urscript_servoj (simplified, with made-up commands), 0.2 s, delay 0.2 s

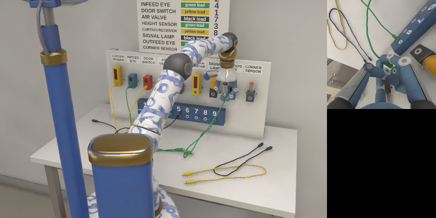R joints 32 41 -11 51 9 85 -27, 533 -349 224, 6 -1 -100, 97 -24 7, 12, tips 0 28 100, 7 1 142, -7 -1 142. Torso joints 510. Base. Camera -794 -107 781, 91 2 -41, 1 -100 -2
servoj([0.5630, 0.7186, -0.1837, 0.8951, 0.1520, 1.4788, -0.4627])
rq_move(233)
set_thumb([0.000, 0.028, 0.100])
set_index([0.007, 0.001, 0.142])
set_middle([-0.007, -0.001, 0.142])
set_torso([0.510])
set_base([0.000, 0.000, 0.0000])

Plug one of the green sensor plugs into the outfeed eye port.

servoj([0.5927, 0.7992, -0.1767, 0.7649, 0.1586, 1.5287, -0.4860])
rq_move(234)
set_index([-0.006, -0.001, 0.133])
set_middle([0.007, -0.002, 0.133])
